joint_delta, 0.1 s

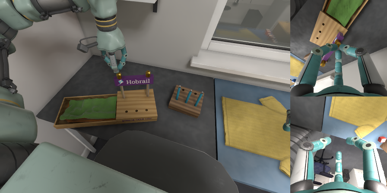R joints 126 66 -105 128 -107 117 -57, 347 -308 250, 0 0 -100, -17 -99 0, 44, tips 0 -30 147, 26 15 147, -26 15 147. L joints 108 53 -91 114 -116 120 109, 429 260 237, 0 0 -100, 4 100 0, 7, tips 0 11 146, 10 -6 147, -10 -6 146. Torso joints 291. Base. Head 19 52. Camera 96 25 559, 58 21 -79, 33 -94 0

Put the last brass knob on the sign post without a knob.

R500500500500500500500501t500500500i500500500m500500500 L500500500500500500500493t500496500i496503500m504503500 B500500500
